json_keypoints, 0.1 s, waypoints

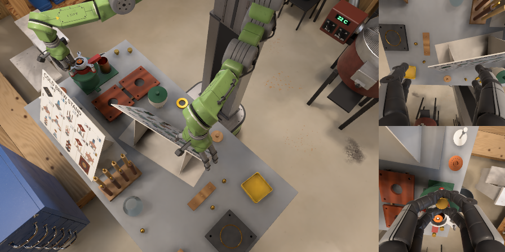R 602 -385 181, 0 0 -100, 19 -98 0, 0, tips 19 -3 146, 18 5 147, -18 4 145, -18 -5 145. L 503 331 313, 0 0 -100, 0 -100 0, 126, tips 18 74 147, 18 -74 147, -18 -74 147, -18 74 147. Base. Camera 762 533 1188, -31 -29 -90, -72 70 3
{"right": {"points": [602.8, -385.0, 301.2, 600.4, -375.5, 181.2, 604.3, -395.1, 181.3], "thumb": [18.7, -3.2, 145.6], "index": [18.4, 5.2, 146.8], "middle": [-18.4, 3.6, 145.2], "ring": [-18.4, -5.1, 145.3]}, "left": {"points": [503.0, 331.1, 433.4, 502.8, 258.2, 313.3, 502.8, 404.3, 313.5], "thumb": [18.4, 74.0, 146.6], "index": [18.4, -74.1, 146.5], "middle": [-18.4, -74.1, 146.5], "ring": [-18.4, 74.1, 146.5]}, "base": [0.0, 0.0, 0.000]}

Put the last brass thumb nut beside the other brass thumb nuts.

{"right": {"points": [603.6, -384.8, 312.2, 600.0, -375.4, 192.2, 605.9, -394.7, 192.2], "thumb": [18.8, 33.0, 116.1], "index": [18.4, -45.0, 97.9], "middle": [-18.4, -42.2, 100.5], "ring": [-18.4, 41.7, 100.6]}, "left": {"points": [503.2, 330.9, 433.3, 503.1, 257.9, 313.2, 503.1, 404.0, 313.3]}, "base": [-0.2, -0.2, 0.000]}
